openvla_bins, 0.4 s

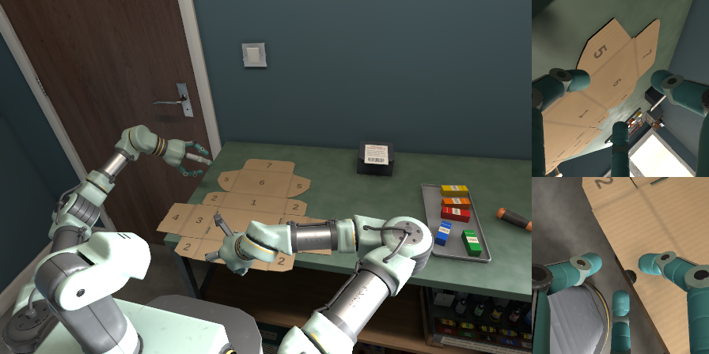R -111 212 901, -44 33 84, 88 -3 47, 40, tips 0 -28 147, 24 14 146, -24 14 146. L -215 -50 1183, 78 28 56, -4 -87 49, 64, tips 0 40 147, 35 -20 147, -34 -20 147. Base. Camera 1580, -9 -79 -61

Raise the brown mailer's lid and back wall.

128 129 129 128 128 128 71 128 128 128 128 128 128 128 128 128 128 129 129 128 128 128 114 128 128 128 128 128 128 128 128 128 128 128 128
